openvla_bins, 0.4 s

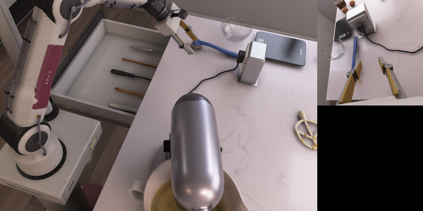R 128 -240 1150, 63 45 64, -27 89 -36, 54. Camera 1809, 2 -60 -80

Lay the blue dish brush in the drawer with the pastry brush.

163 97 165 128 131 134 96
